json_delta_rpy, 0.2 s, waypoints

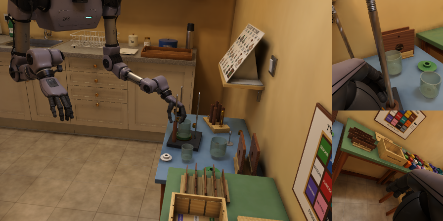R 346 -284 320, 2 -5 -100, 100 2 2, 96, tips 15 -12 123, 26 105 124, 5 106 125, -16 106 122, -40 102 103. L 492 271 146, 27 -36 -90, -83 -56 -2, 30, tips 15 -24 124, 22 -69 125, 5 -69 125, -11 -40 66, -27 -38 59. Base. Camera 1297 -800 792, -58 71 -40, 76 65 5

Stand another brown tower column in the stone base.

{"right": {"position": {"x": -0.3, "y": 0.2, "z": -0.1}, "thumb": {"thumb_x": 0.0, "thumb_y": 0.1, "thumb_z": 0.0}, "index": {"index_x": 0.0, "index_y": -0.1, "index_z": 0.0}, "middle": {"middle_x": 0.0, "middle_y": -0.1, "middle_z": 0.0}, "ring": {"ring_x": 0.0, "ring_y": -0.1, "ring_z": 0.0}, "little": {"little_x": 0.0, "little_y": -0.1, "little_z": 0.0}}, "left": {"position": {"x": -7.7, "y": 8.8, "z": 34.6}, "rotation": {"roll": 0.1, "pitch": 0.0, "yaw": -0.1}, "grip": 0.35, "thumb": {"thumb_x": -0.1, "thumb_y": 1.5, "thumb_z": 0.0}, "index": {"index_x": 0.0, "index_y": -1.9, "index_z": 0.0}, "middle": {"middle_x": 0.0, "middle_y": -2.0, "middle_z": 0.0}, "ring": {"ring_x": -0.1, "ring_y": -0.4, "ring_z": -0.2}, "little": {"little_x": -0.1, "little_y": -0.1, "little_z": -0.1}}, "base": {"forward": 0.1, "left": -0.1, "turn_left": 0.0}}
